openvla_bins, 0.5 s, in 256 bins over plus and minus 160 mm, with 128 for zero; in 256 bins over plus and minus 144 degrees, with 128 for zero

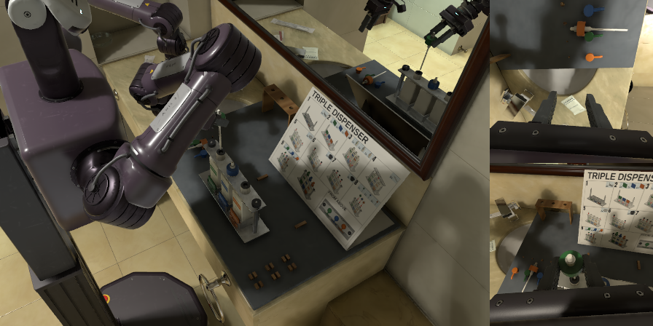R -72 -123 1160, 52 8 85, 71 52 -48, 35. L -192 -257 1393, 10 44 89, -93 36 -8, 46. Base. Camera 1080, 1 -68 -73

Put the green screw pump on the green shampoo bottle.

128 141 144 128 128 128 57 128 128 128 128 128 128 106 128 128 128
